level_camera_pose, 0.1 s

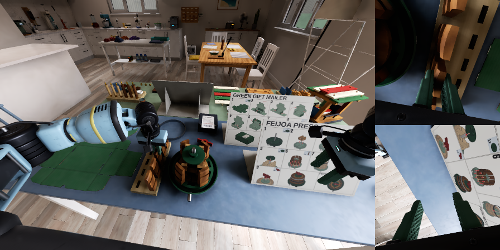R 411 368 188, 1 100 0, 33 0 94, 48. L -137 468 335, 1 100 0, -99 1 13, 13. Base. Camera 588, 0 67 74, 100 0 0
R603592297501600500533500594048 L466617334501600500401501513013 B500500500

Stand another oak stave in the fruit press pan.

L466613334501600500401501513000
